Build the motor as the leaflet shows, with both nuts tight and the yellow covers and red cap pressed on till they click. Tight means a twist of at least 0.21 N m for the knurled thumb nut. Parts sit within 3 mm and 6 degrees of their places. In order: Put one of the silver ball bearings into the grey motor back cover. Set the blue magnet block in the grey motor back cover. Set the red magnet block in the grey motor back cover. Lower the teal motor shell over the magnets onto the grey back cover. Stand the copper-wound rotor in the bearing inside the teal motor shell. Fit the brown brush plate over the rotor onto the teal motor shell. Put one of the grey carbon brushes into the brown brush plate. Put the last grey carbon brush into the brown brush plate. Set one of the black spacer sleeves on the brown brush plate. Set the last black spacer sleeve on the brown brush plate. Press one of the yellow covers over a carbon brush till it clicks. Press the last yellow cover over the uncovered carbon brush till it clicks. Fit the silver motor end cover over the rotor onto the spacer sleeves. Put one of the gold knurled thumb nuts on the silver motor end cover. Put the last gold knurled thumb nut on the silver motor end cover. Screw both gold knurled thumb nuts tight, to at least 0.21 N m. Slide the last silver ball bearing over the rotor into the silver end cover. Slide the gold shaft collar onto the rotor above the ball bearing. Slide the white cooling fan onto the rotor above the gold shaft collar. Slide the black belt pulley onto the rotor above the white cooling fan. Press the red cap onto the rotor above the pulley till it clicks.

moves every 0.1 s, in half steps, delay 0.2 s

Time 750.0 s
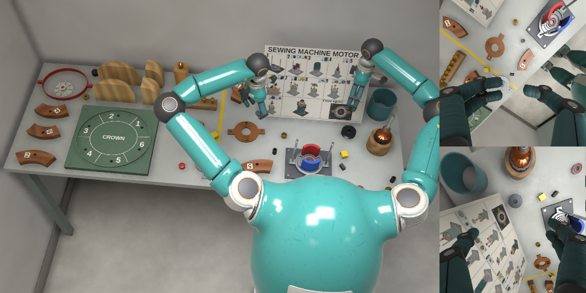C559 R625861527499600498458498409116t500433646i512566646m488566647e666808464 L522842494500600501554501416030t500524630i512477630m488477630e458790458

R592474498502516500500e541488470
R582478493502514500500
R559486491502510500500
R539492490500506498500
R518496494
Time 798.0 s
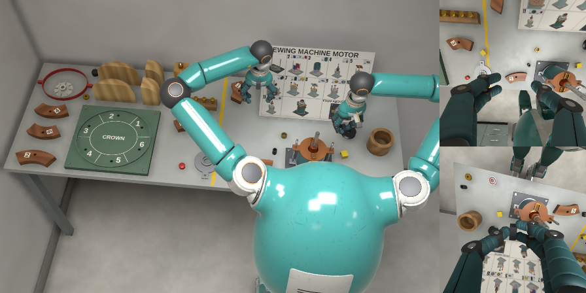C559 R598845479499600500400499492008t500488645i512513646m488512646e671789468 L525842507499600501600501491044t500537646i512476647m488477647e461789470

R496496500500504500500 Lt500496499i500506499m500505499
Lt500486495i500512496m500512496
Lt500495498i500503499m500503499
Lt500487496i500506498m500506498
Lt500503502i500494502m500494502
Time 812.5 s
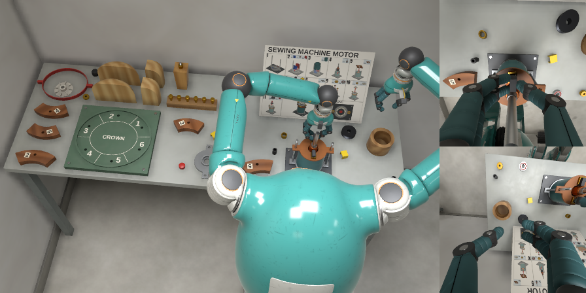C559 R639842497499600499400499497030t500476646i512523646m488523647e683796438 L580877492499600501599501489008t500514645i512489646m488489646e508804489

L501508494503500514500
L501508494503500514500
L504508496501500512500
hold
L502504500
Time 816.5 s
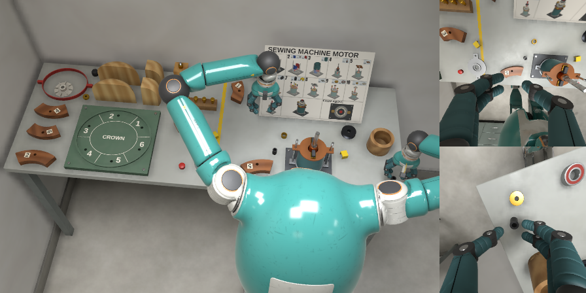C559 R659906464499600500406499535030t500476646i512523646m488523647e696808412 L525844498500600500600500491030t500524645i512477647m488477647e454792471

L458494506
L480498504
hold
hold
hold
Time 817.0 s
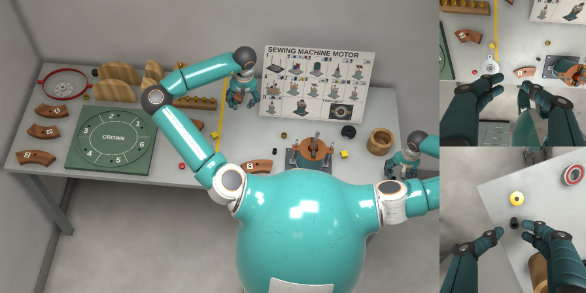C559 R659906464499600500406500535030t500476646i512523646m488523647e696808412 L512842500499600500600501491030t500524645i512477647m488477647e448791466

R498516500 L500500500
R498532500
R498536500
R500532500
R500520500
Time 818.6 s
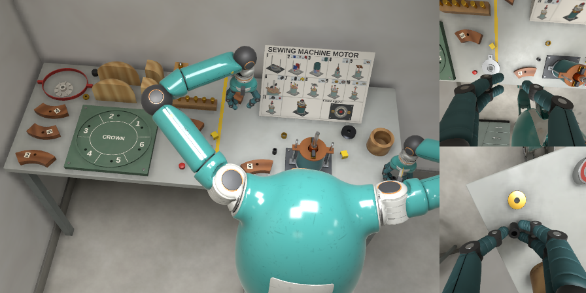C559 R659913464499600500406500535013t500485646i512516646m488514647e696812415 L512842500499600500600501491030t500524645i512477647m488477647e448791466

Rt500503498i500499499m500498499
R500502500t500506497i500496498m500497498
Rt500507497
Rt500505498i500497499
hold
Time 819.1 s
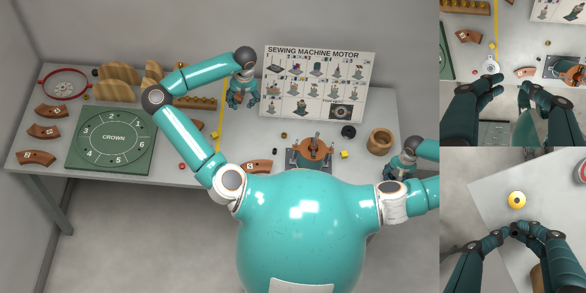C559 R659914464499600500406500535009t500487645i512515646m488512647e696813415 L512842500499600500600501491030t500524645i512477647m488477647e448791466

hold
R500482500
R498460500
R486436503502492500500i500496499
R469420509500480500500
R451418513500470500500m500496499
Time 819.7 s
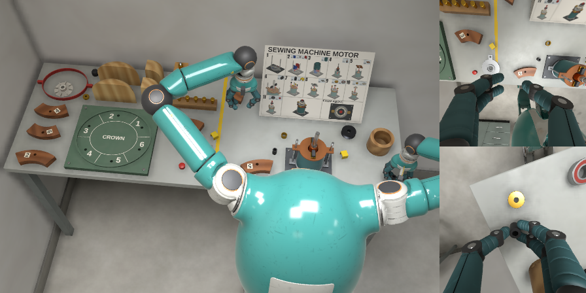C559 R658908464499600500406499534009t500488645i512515646m488512646e696809412 L512842500499600500600501491030t500524645i512477647m488477647e448791466

R435424517500462500500t500505498
R424430520500454500500t500506498i500495499
R420434522500450500500m500496498e482490558
R418440522498446500500
R416442521498444500500i500495498
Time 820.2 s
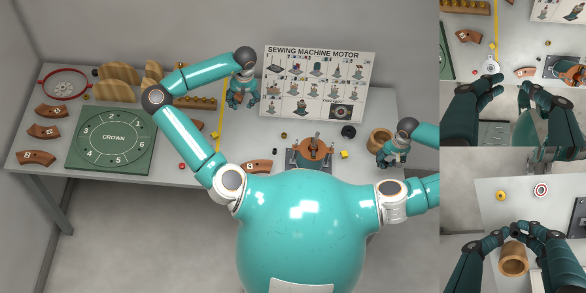C559 R642887469499600500400499500008t500488645i512515646m488512647e693806421 L512842500499600499600501491030t500524645i512477647m488477647e448791466

R414448521500442500500
R412448523500442502500
R410448525500442502500
R412452525500444500500e442484578
R412458523500450500500
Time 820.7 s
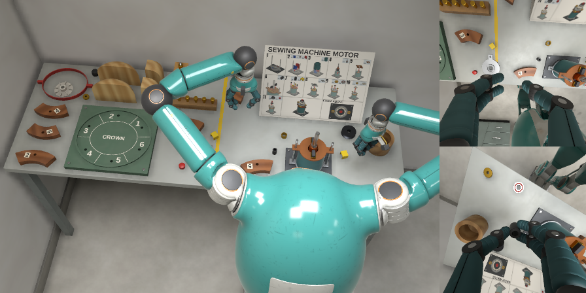C559 R619872475499600500414499449008t500488645i512515646m488512646e683804442 L512842500499600499600501491030t500524645i512477647m488477647e448791466

R416466521500456500500
R433480517502466502500
R457498512502480502500
R481514506500492500500
R494524503500498500500
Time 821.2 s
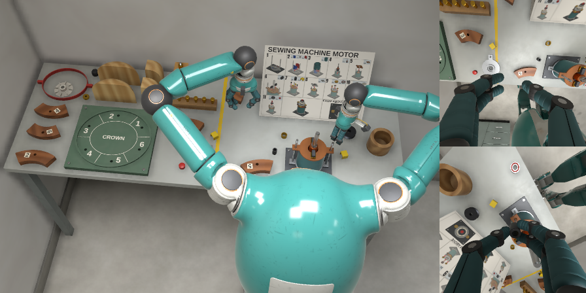C559 R599863480499600499440499420008t500488645i512515646m488512646e670802456 L512842500499600500600501491030t500524645i512477647m488477647e448791466

R500518500
hold
hold
hold
hold
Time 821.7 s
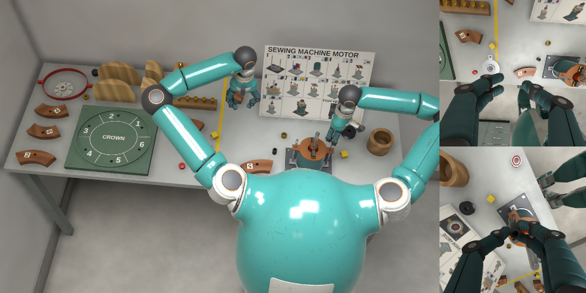C559 R596866481499600500444499417008t500488645i512515646m488512646e667804459 L512842500499600500600501491030t500524645i512477647m488477647e448791466

R500502500
R502506500
R502510500500498498500
R500510502
R498510502
R500510500
R500510500
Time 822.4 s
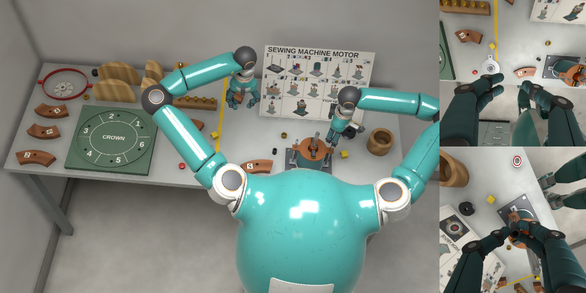C559 R596868481500600500444500417008t500488645i512515646m488512646e667805459 L512842500499600500600501491030t500524645i512477647m488477647e448791466

R500508500
R500510500
R500510500
R500508500
hold
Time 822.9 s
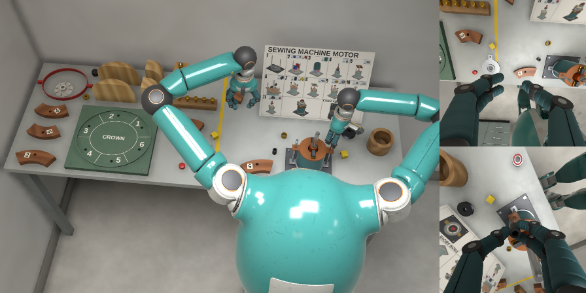C559 R596871481500600500444500417008t500488645i512515646m488512646e667807460 L512842500499600500600501491030t500524645i512477647m488477647e448791466

hold
hold
R500510500
R500520500
R500534500e500512504
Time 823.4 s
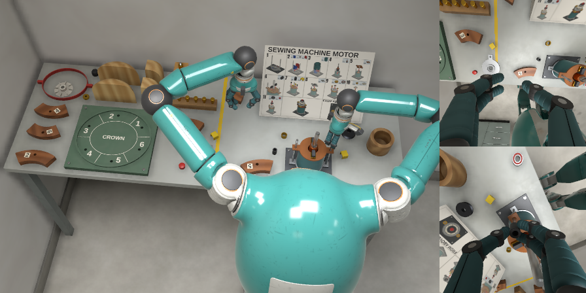C559 R596873481500600500444500417008t500488645i512515646m488512646e667808460 L512842500499600500600501491030t500524645i512477647m488477647e448791466

R500540500e498516504
R500538500e500518504
R500530500
R500520498
R500506500
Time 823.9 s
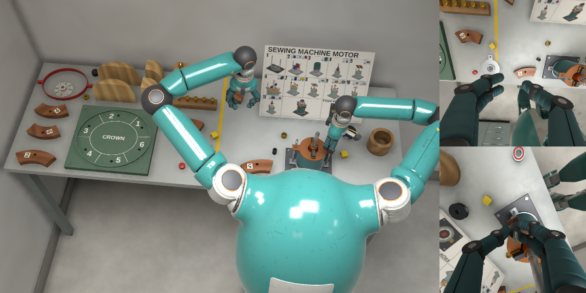C559 R596882481500600499444499417008t500488645i512515646m488512646e667812461 L512842500499600499600501491030t500524645i512477647m488477647e448791466

hold
hold
Rt500503499i500497499m500498500 L512518499
Rt500501500i500500501m500500501 L524536498502496500500
Rt500498500i500502500m500502500 L538558496502494500500
Rt500497500i500503500m500503500 L548574497500492500500
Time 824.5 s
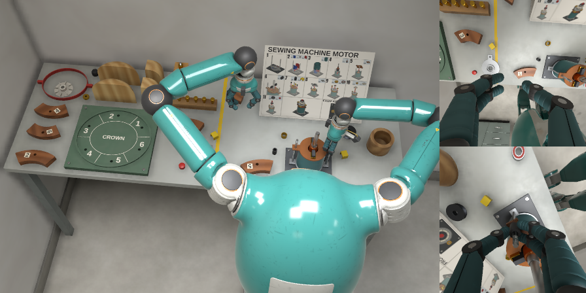C559 R596883481500600500444500417009t500488645i512515646m488512646e667812461 L514845500499600500600501492030t500524645i512477647m488477647e449792467

Rt500496499i500504499m500504499 L554584497500490500500
R500498500t500493500i500506500m500506500 L554584495500488498500
R500482500i500503500m500505500 L554584495500488498500e540530536
R502460500t500495500m500505500 L556584494502488500500
R508436503500502500500t500492500i500506500m500508500 L554584495502488500500
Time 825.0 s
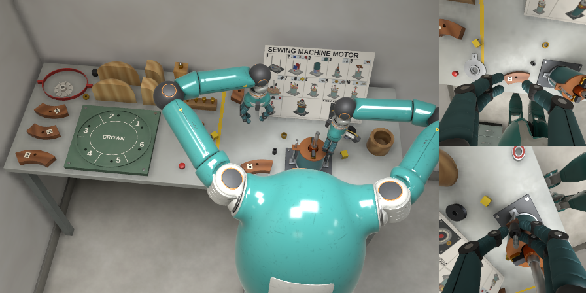C559 R596883481500600500444500417018t500483645i512519646m488516646e667812461 L526863499499600500600501500030t500524645i512477647m488477647e457799476

R519418504500504500500 L552588495500488500500
R535412509500508500500 L550586495500488498500
R551414511500510500500m500503500 L550586495502490498500
R564422512498512500500 L540582496502492500500
R570428515498514500500 L530574497e538540514
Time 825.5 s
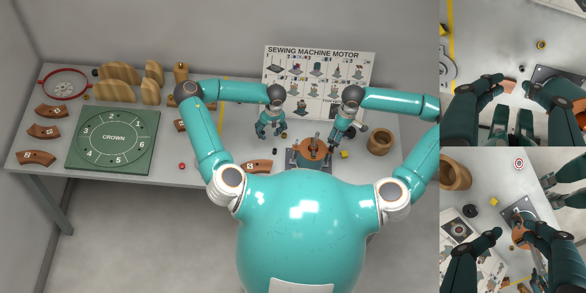C559 R602863483500600500441500420036t500473645i512526646m488525646e672801454 L542889498499600500599501512030t500524645i512477647m488477647e473814487

R570436515500514500500 L516554498500498498500e521526508
R566444513500512500500e526476455 L506536499
R549460509500508500500 L500518500
R533474507
R517492504500502498500
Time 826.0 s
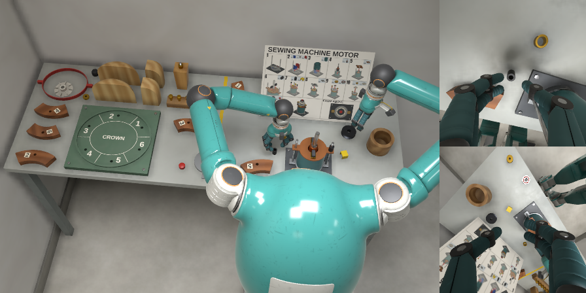C559 R620845486499600500432499427037t500473645i512526646m488527646e680795441 L547905497499600501599501515030t500524645i512477647m488477647e479820489

hold
hold
R500500500
L500500500
hold
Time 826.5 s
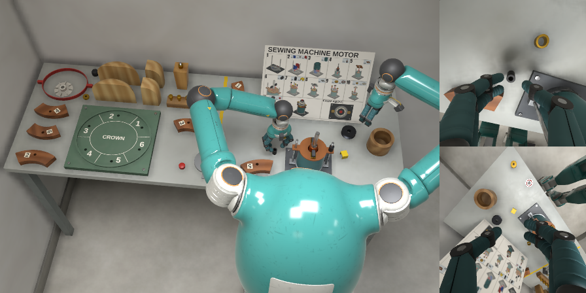C559 R623843487500600500431500428037t500473645i512526646m488527646e681795440 L547905498499600501599501515030t500524645i512477647m488477647e479821489

L500504500
L498516500500498502500
L496530500
L498534500
L500532500
L500520500
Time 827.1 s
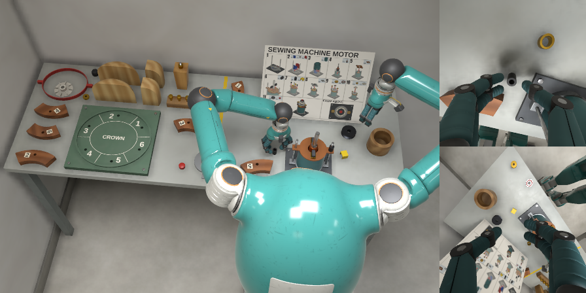C559 R623843487500600500431500428037t500473645i512526646m488527646e681795440 L547910498498600501599502516030t500524645i512477647m488477647e480824489

hold
hold
Lt500496500i500505500m500505500
Li500506500
Lt500496500i500506500m500506500
Lt500496501i500506500m500506500
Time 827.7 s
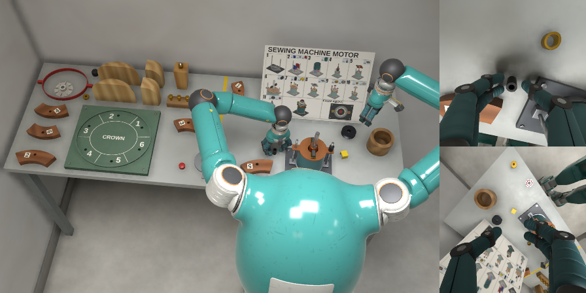C559 R623843487500600500431500428037t500473645i512526646m488527646e681795440 L547913498498600501599501516026t500522645i512479647m488479647e480826489

Lt500496501i500506500m500506500
Lt500495500i500506500m500506500
Lt500494500i500506500m500506500
Lt500494500i500506500m500506500
Lt500498499i500502499m500502499
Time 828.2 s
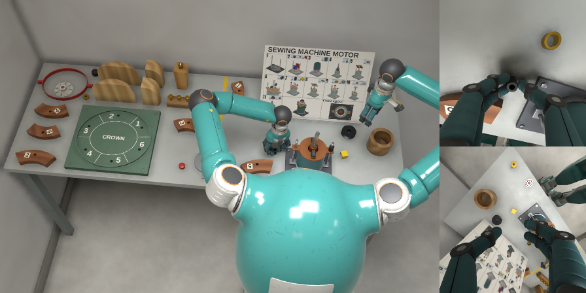C559 R623843487500600500431500428037t500473645i512526646m488527646e681795440 L547913498498600501599501516012t500516646i512488647m488488647e480826489

Lt500495497i500504498m500504498
Lt500492496i500506497m500505497
hold
Li500506497m500505498
hold
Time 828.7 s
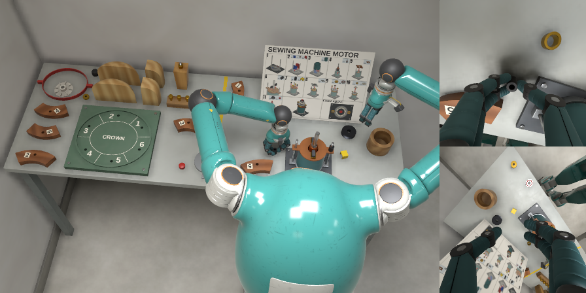C559 R623843487500600500431500428037t500473645i512526646m488527646e681795440 L547913498498600501599501516008t500515646i512489647m488490647e480826489

hold
L500488500
L500472500
L500448500
L500428500500498500500
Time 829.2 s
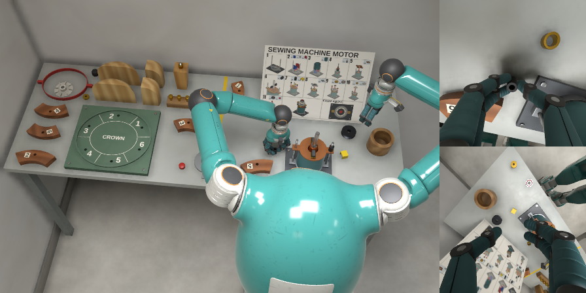C559 R623843487500600500431500428037t500473645i512526646m488527646e681795440 L547911498498600501599501516008t500515645i512489647m488490647e480825489

L502408498500490500500
L506398495500482500500
L511394491500472500500
L519396486500462500500e510438495
L530402479500452500500e522438496
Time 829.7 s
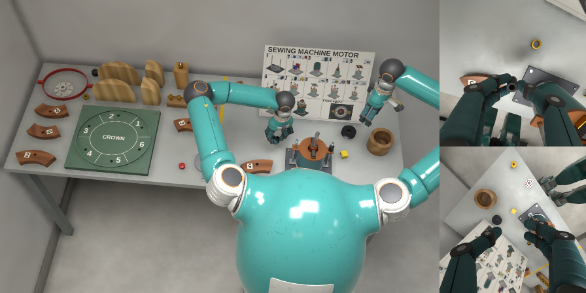C559 R623843487500600500431500428037t500473645i512526646m488527646e681795440 L548888497499600501597501526008t500515645i512489647m488490647e477813488

L539412472500444500500e532446497
L545426465500440500500e540450498
L547444463500440500500
L541470468498452500500
L532492477500468500500
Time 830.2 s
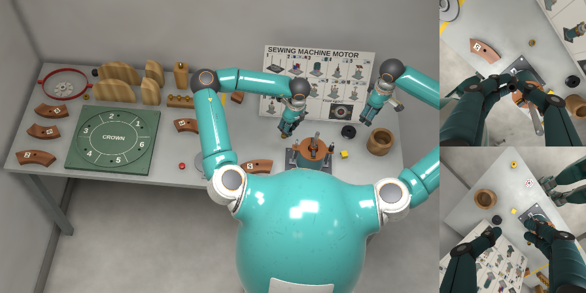C559 R623843487500600500431500428037t500473645i512526646m488527646e681795441 L559863488499600501569500572008t500515645i512489647m488490647e486796486

L517516488500482500500
L506526495
L500520500
hold
hold
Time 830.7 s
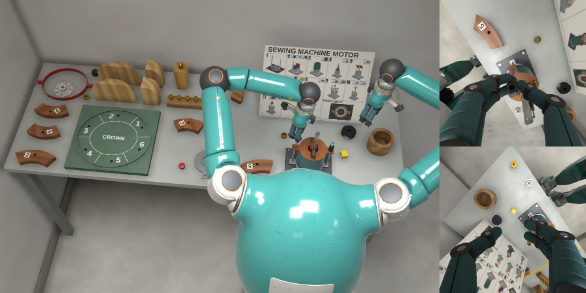C559 R623843487500600500431500428037t500473645i512526646m488527646e681795441 L563866485499600501557500582008t500515645i512489647m488490647e491796487

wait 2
L500502500
L502506500498500498500
L502510500
L500510500
L500510500
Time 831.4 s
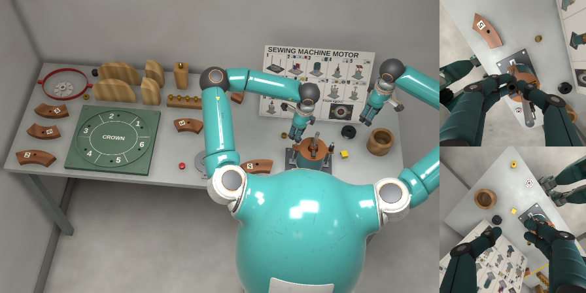C559 R623843487500600500431500428037t500473645i512526646m488527646e681795441 L563866485499600500557500582008t500515645i512489647m488490647e490797487

L500508500
L500508500
L500510500
L500510500
L500510500
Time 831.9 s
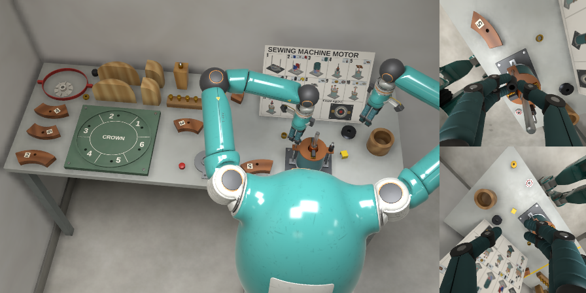C559 R623843487500600500431500428037t500473645i512526646m488527646e681795441 L563869485500600500557500582008t500515645i512489647m488490647e490798488

hold
hold
hold
L500514500
L500528500
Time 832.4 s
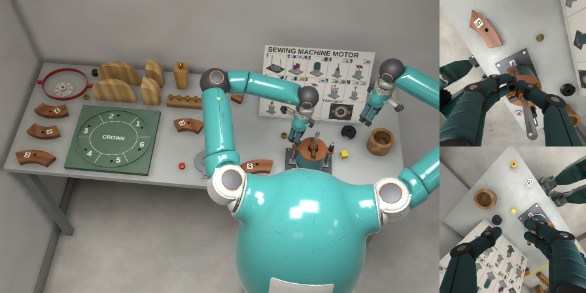C559 R623843487500600500431500428037t500473645i512526646m488527646e681795441 L563871485500600500557500582008t500515645i512489646m488490647e491799488

R500500500 L500536500
L500538500
L500536500
L500528500
L500514500
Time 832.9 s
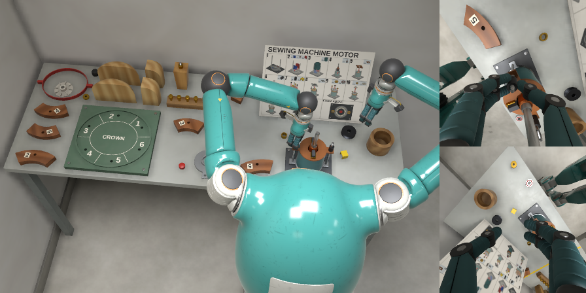C559 R623843487500600500431500428037t500473645i512526646m488527646e681795441 L563879485499600500557501582008t500515646i512489646m488490647e491803489

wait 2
L500500500
Lt500494498i500504499m500504499
Lt500498500i500501500m500501500
Lt500501500i500499500m500499500
Lt500502500i500498500m500498500
